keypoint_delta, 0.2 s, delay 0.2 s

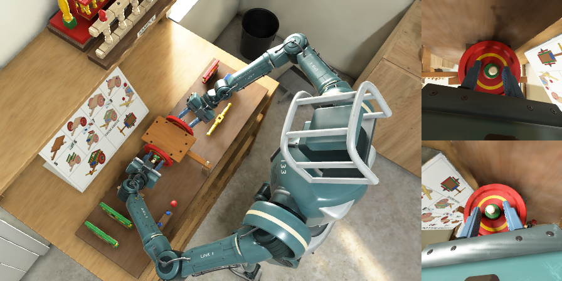R -8 1455 702, -70 58 -40, 71 54 -46, 42. L -105 1456 551, 35 56 75, -82 -20 53, 42. Base. Camera 1547, 6 92 40, 100 -7 0

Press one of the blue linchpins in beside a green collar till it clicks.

R511486505504502495499499502 L496488490501502499497507495 B500500500
